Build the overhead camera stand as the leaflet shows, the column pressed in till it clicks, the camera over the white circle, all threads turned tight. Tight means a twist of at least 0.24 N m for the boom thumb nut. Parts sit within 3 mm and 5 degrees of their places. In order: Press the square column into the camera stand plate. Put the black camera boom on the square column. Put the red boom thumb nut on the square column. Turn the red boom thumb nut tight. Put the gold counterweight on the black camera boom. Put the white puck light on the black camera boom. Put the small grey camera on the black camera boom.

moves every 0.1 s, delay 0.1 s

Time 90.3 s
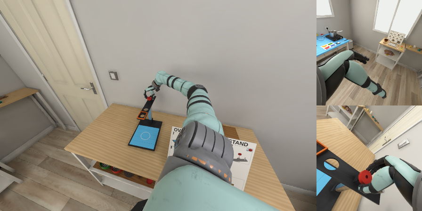C537 R483613423500600500405500531036t513514605i518564606m503563606e544566356 L366532219465565567582488556081t513510603i518411604m503411605e443495142 E440537

R500497498500515500500t500505500i500494500m500494500
R501497498500535499500t500500499i500499500m500494500
R501497497500545500500m500494500
R501498497500548500500t501504499i500496499m500499499
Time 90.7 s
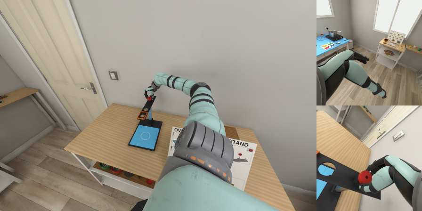C537 R483613423501600499433502574032t512516604i518562606m503559607e549558355 L366532219465565567582487556081t513510603i518411604m503411605e443495142 E440537

R500499497500550500500t501510499i500493499m501497498
R500499498501553500500t501514498i500490498m501494497
R501498499501555500500i499490498
R501498499501556499500m500492498
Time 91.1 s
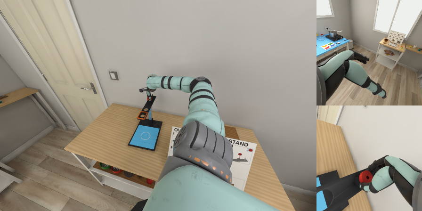C537 R484613423500600498508502600029t513518604i518560606m504560606e545557357 L366532219465565567582487556081t513510603i518411604m503411605e443495142 E440537

R501498499501555499500m500493498
R501498498501555499500
R501498498501552498500
R500498498501547498500t500511498i500492499m500495499
